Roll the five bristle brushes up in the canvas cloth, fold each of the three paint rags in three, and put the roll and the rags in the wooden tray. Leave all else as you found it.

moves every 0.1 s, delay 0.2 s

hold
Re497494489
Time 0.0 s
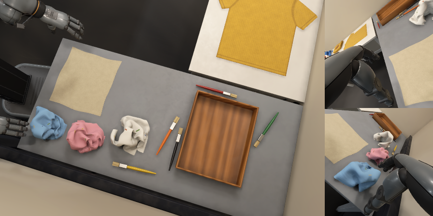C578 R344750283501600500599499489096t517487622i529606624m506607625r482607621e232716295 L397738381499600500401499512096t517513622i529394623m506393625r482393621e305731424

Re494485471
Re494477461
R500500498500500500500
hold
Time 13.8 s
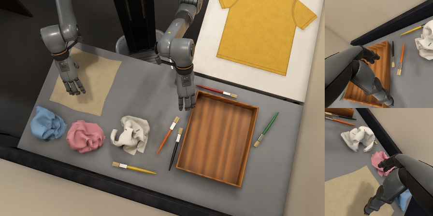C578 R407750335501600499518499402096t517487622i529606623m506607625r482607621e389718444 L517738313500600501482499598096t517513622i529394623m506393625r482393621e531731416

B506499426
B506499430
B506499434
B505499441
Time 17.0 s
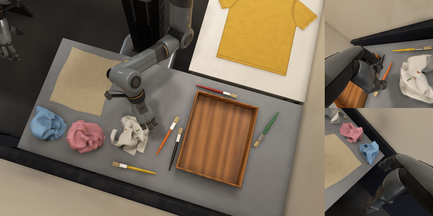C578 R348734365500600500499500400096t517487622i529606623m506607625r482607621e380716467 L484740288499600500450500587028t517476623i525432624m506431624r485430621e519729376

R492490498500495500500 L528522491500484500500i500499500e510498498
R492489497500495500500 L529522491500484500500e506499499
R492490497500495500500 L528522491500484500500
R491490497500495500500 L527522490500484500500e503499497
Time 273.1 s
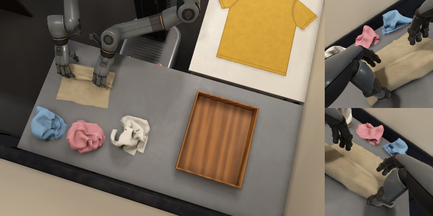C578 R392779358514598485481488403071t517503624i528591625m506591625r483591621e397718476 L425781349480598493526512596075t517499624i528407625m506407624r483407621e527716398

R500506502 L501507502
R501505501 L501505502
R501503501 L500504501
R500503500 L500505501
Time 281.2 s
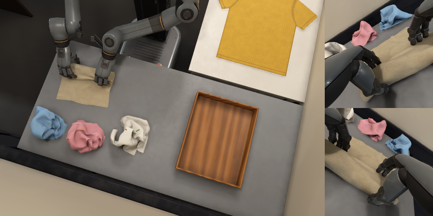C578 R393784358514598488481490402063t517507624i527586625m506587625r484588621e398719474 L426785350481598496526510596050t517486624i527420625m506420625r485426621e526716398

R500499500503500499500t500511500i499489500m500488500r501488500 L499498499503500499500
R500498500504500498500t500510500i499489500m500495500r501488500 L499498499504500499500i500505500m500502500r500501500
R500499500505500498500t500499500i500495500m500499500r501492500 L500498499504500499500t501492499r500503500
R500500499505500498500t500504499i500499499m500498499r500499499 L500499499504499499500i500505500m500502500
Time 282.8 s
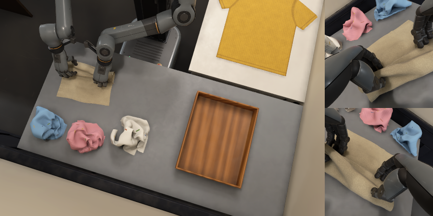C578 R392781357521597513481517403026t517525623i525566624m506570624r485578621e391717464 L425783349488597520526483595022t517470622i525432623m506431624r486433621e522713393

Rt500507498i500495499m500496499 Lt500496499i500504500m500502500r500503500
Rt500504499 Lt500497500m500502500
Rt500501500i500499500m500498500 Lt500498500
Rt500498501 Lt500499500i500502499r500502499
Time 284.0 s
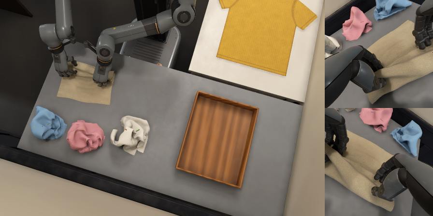C578 R392781358521597513481517403018t517528623i525561624m506563624r485577621e391717464 L425783349488597521526483595021t517471623i525435624m506434624r486439621e521713393

hold
hold
Lm500501500r500501500
Lr500502500
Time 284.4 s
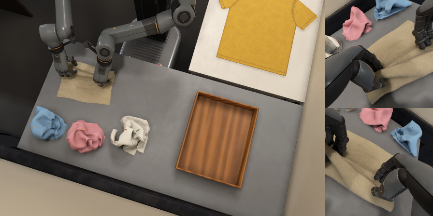C578 R392781358521597513481517403019t517527623i525561624m506563624r485577621e391717464 L425783349488597521526483595021t517472624i525435624m506434625r486439621e521713393

hold
Lt500498500
hold
Rt500502500i500499500 Li500501500
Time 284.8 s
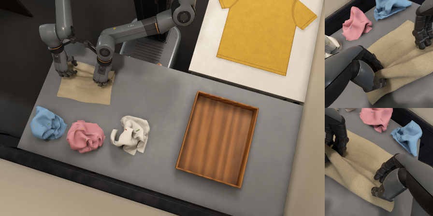C578 R392781358521597513481517403019t517527623i525561624m506563624r485577621e391717464 L425783349488597521526483595021t517473624i525435624m506435625r486440621e521713393

R500501500t500506499i500497499m500499499 Lt500498499m500501500
Rt501509498i500495498m500498499r500499500 Lr500502500
Ri500496499
Rt500501500i500500501m500499500
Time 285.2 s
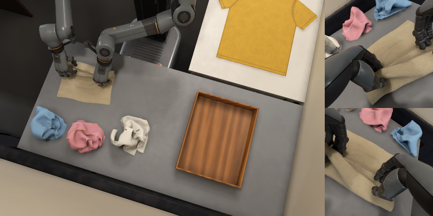C578 R392781358521597513481517403014t517530623i525559624m506562624r485577621e391717464 L425783349488597521526483595021t517472624i525435624m506435625r486440621e521713393

Ri500501501
Rt500499500
Rt500501500i500499499m500499500
R500501500
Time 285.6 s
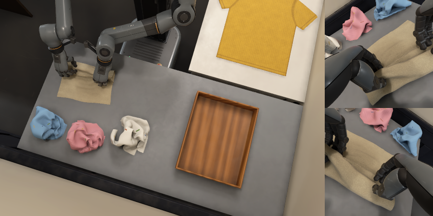C578 R392781358521597513481517403010t517533622i524558624m506561624r485577621e391717464 L425783349488597521526483595021t517473624i525435624m506436625r486440621e521713393

Ri500499500
hold
hold
Rm500499500
Rt500501500
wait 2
R500499500t500501500i500499500
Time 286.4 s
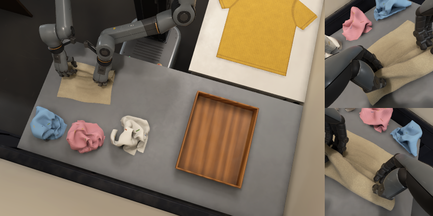C578 R392781357521597513481517403008t517534622i524557624m506560623r485577621e391717464 L425783349488597521526483595021t517473624i525435624m506436625r486440621e521713393

R500496499
R500495499
R500494499t500502500i500499500m500499501
R500494499t500503499m500499500r500499500
R500494499t500504499i500498499m500498500
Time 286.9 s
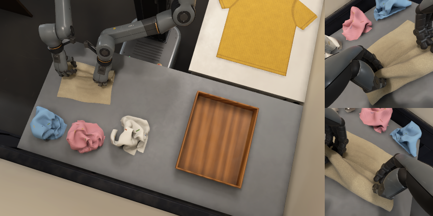C578 R392780357521597513481517403007t518534622i524556624m506559623r485577621e390717464 L425783349488597521526483595020t517472623i525436624m506436625r486441621e521713393

Rt499499502i500498501m500497501r500496500
Rm500497501r500495500
Rt499499501i500498501m500496500
Rt500504500i500497500m500495500r500495500
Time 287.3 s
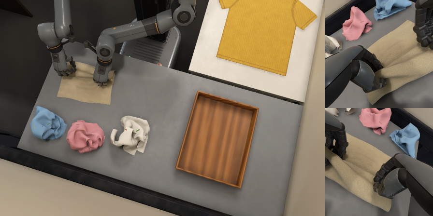C578 R392778357521597513481517403002t517537622i524554624m506558624r485575621e390717464 L425783350488597521526483595020t517472623i525436624m506436625r486441621e521713393

Rr500496500
Rt500504500r500496500
Rt500504500r500496500
Rt500497500i501507500m500506500r501491500 Lt500499500m500499500r500499500
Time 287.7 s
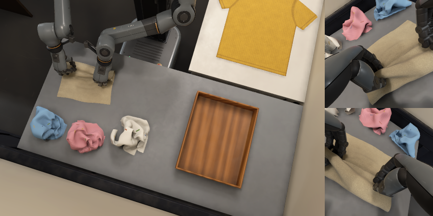C578 R392778357521597513481517403000t517538623i524552625m506552625r485569621e390717464 L425783349488597521526483595020t517472623i525436624m506436625r486441621e521713393

R500500499t500491500i501513501m500512500r500497500 Lt500505501i501494501m500493501r499492501
R500499498500499500500t500485500i502516500m500516500r500505500 L500499500t500514501i501485501m500484501r498483501
R500499497t500483500i502517500m500517500r499513500 Lt500518500i502481500m500483500r498480500
R500500497500499499500t500482500i502517499m500518500r499515500 L500499500t500515499m500486499
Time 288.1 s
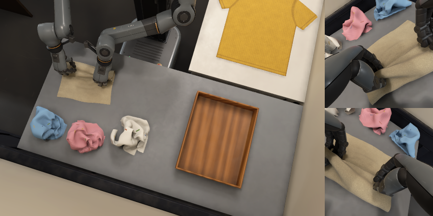C578 R392778357521597513481517403005t517536624i524558625m506557625r486562621e390717464 L425783349488597521526483595022t517473624i525434625m506434625r486439622e521713393

R500500497500498499500t500482500i502517500m500517500r499516500 L500499500t500508499m500493499r499489499
R499499497t500488500i501511500 L500498500
R499500497500499500500r499507500
R500501497
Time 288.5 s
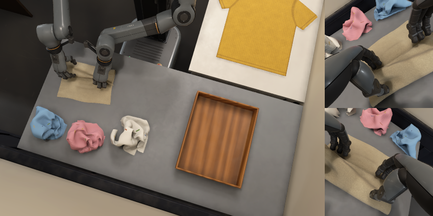C578 R392778356522597513483517403042t517518624i526577625m506576625r485576621e389717462 L425783350488597521526483595057t517490624i527416625m506416625r484420622e521713393

R500501497499500500500r500501500 L500500501499500500500
R499501497
R499502497499500501500 L501500501499500501500
R499502497498500501500 L500500500499500501500
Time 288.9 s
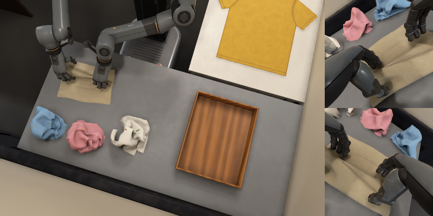C578 R392778354522597513484517403059t517509624i527585625m506585625r484585621e389717461 L425782349488597520526483595060t516491623i527415625m506415625r484415621e522713393

R499502497 L500500500499500500500
R499502498499500500500 L500500500498500500500
R500502498
R500503499499500500500 L500501501
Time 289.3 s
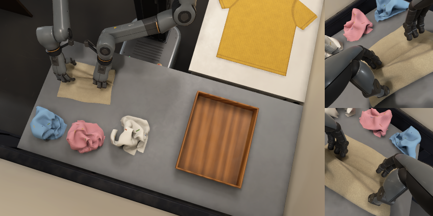C578 R391779353521597511484515402059t516509624i527585625m506585625r484585621e389717460 L425782350487597519526485595060t516491623i527415625m506415625r484415621e522714393

R500503501 L500502501499500501500
R501504503499500501500 L500503501
R501504503498500501500 L501503500499500500500
R501504503 L500502501499500500500
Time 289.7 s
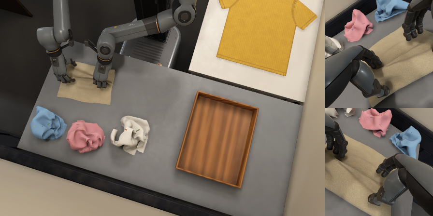C578 R391780352521597510484514402059t516509624i527585625m506585625r484585621e390717460 L425783350487598517526487596060t516491623i527415625m506415625r484415621e522714394

R501504503499500500500 L500503501499500500500
R501505502 L500503501499500500500
R501504502 L501503500499500501500
R501503502499500501500
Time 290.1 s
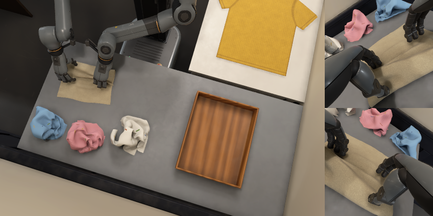C578 R392782354520598508484512402059t516509624i527585625m506585625r484585621e390717462 L425784350487598516526488596060t516491623i527415625m506415625r484415621e522714395

hold
L500500501
hold
hold
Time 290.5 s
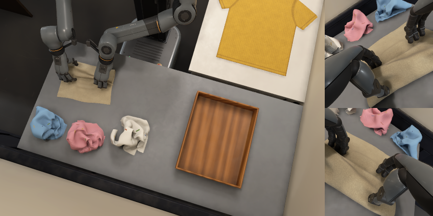C578 R392783354520598507484510402060t517509624i527585625m506585625r484585621e391718463 L425785350486598515526489596060t516491623i527415625m506415625r484415621e523715395

R501500502 L500500501
R501500505 L501500503
R501500506501500499500 L501499505
R501499506 L502499505500500499500
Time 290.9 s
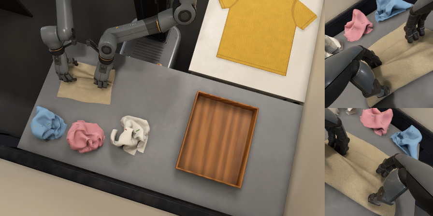C578 R392783354520598507484510402060t517509624i527585625m506585625r484585621e391718463 L425785350486598515526489596060t516491623i527415625m506415625r484415621e523715395

R502499505 L502500504501500499500
R502500505 L501500503
R502500505501500500500 L501500503
R502500506 L501500504
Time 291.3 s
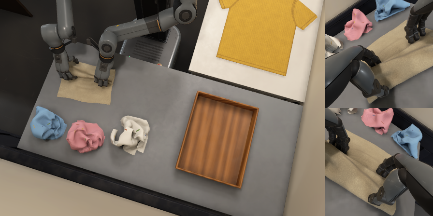C578 R393783357520598508484511402060t517509624i527585625m506585625r484585621e391718465 L426785352487598515526489596060t516491623i527415625m506415625r484415621e523715396

R502500506 L501500504
R501500505 L501499504501500500500
R501500505501499500500 L501500505
R501500506 L501500504
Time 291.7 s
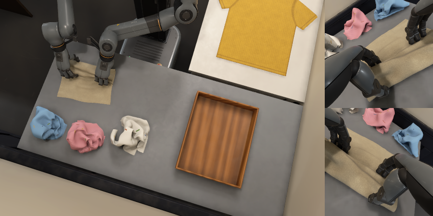C578 R393783359520598509484512402060t517509624i527585625m506585625r484585621e392718467 L426785354487598516526488596060t516491623i527415625m506415625r484415621e524715397

R502500506 L501500504
R502500505 L502500504501500500500
R502499505501500499500 L502499504
R502499505 L501499504
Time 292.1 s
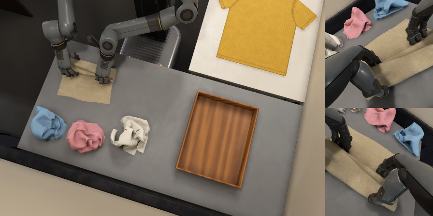C578 R394783362520597510485513402060t517509624i527585625m506585625r484585621e391717469 L427785356487598516526487596060t516491623i527415625m506415625r484415621e525716398

R501500503
hold
hold
R501501502498500501500t500497500i500503500m500503500r500503500 L501501501497500500500t500502500i500498500m500498500r500498500
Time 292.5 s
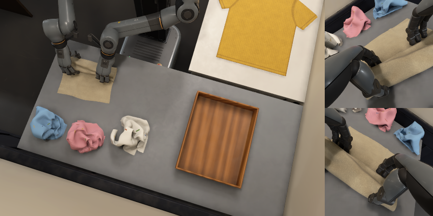C578 R395783364521597510485514402060t517509624i527585625m506585625r484585621e391717471 L427784357487598517526487596060t516491623i527415625m506415625r484415621e526716398

R501501504495500502500t500495500i500505500m500505500r500505500 L501502503495500501500t500503500i500497500m500497500r500497500
R502501504494500502500 L502502504493500502500
R502501504494500502500m500503500 L501502504493500502500
R501502503494500502500 L501503503494500502500
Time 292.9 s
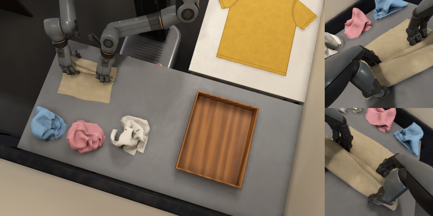C578 R395784364520598507485510402065t516506624i527587625m506587625r484588621e392717473 L427785357486598514526490596063t516493623i527414625m506413625r484413621e526716399

R500503502495500501500 L501503501495500502500
R500503501495500501500 L500502501495500502500
R500503501494500502500 L500501501495500502500e502500500
R501502502494500502500 L500502501495500501500
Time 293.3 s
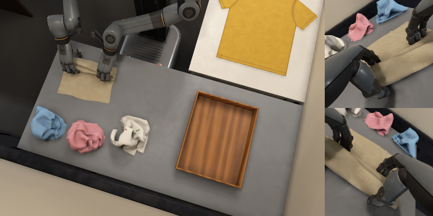C578 R395784365518598499484501401070t516504624i527590625m506590625r484590621e395717477 L428786358483598504526500597066t516494623i527412625m506412625r484412621e528717402

R501502502495500501500 L501502501495500501500
R501502501497500501500 L501503501497500501500
hold
R500503500
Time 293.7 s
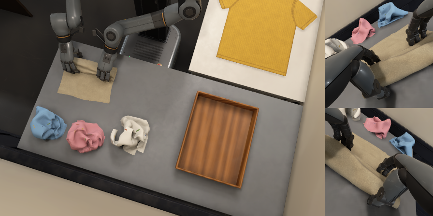C578 R395785365515598490484493402070t516504624i527590625m506590625r484590621e397717480 L428786358481598497526508596066t516495623i527412625m506412625r484412621e529718403

Rt501499500 Lt501500501
Rt501502500i500498500m500497500r500497500 Lt501496501i500503500m500503500r500502500
R499503499t501508500i499492500m500492500r501492500 L500504499499500500500t501490500i499508500m500508500r501508500
R499503498t501512500i499489500m500488500r501488500 L500504498t500489500i499512500m500512500r501512500
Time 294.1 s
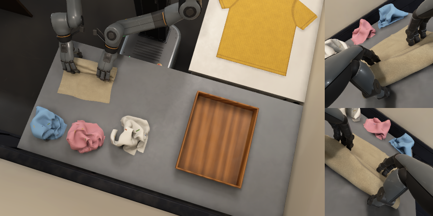C578 R395785366514598490484492402070t516504624i527590625m506590625r484590621e398717481 L428786358481598496526509596066t516495623i527412625m506412625r484412621e529718403

R499502496i499489500m500488500r501488500 L499504496i499512500m500512500r501512500
R499502495499500500500t500512500i499490500m500495500r500495500 L499504495499500500500t500501500i500505500m500505500r500505500
R499503496t500501500i500495500m500494500r500495500 L500504495t501500500i499505500m500505500r500504500
R499503497i500499499m500499499r500499500 L500504495t501495500i500502500m500501500r500503500
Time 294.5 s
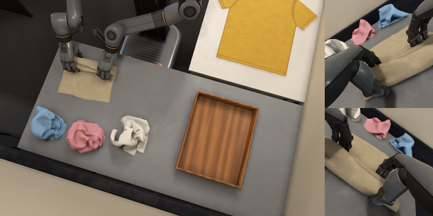C578 R395785365514598490484492402058t517506624i527581625m506581625r484580621e398718480 L427786358481598496526509596053t516492624i526421625m506423625r485423621e528718402

R499503498t501507500i500497499m500498499 L500503496498500500500t501489500i500504499m500502499
R499503498t501512500i500495499m500497499r500498500 L500503496t501484500i500505499m500502499r500502500
R499503497499500500500t501515500i500494500r500498500 L499503496i500505499
R499503497 L499503495t501486499i500506499m500503499r500502500
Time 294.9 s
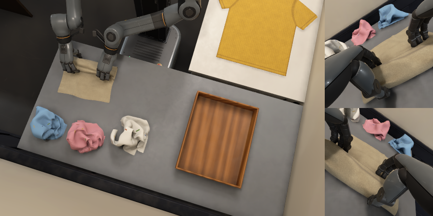C578 R395785364514598489485491402059t517504623i526579624m506579625r485579621e398718479 L427786357480598495526510596054t517495623i526423625m506425625r485428621e528717402

R499503497m500497500 L500504495
R499503497 L500504495
Rt501513500i499493499 Lt500486500m500503500
L500503497499500500500
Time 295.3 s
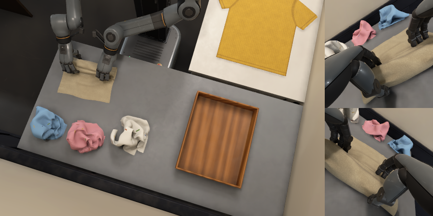C578 R394784363514598487485489402056t517506623i526579625m506577624r485579621e398718479 L427786356480598495526510596051t517492623i526424624m506426624r485429621e528717402

Rm500497499
hold
Rt501513500 L500504498
hold
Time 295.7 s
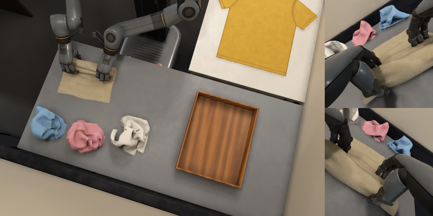C578 R394784362514598487485489402054t517506624i526578625m506577624r485579621e398718478 L427786355480598495526511596051t517492624i526424624m506426624r485429621e527717401

hold
R500505500504500499500 L500503499502500499500
R500504501506500498500 L501503499504500499500
R500504502507500498500 L501503500505500498500r500502499
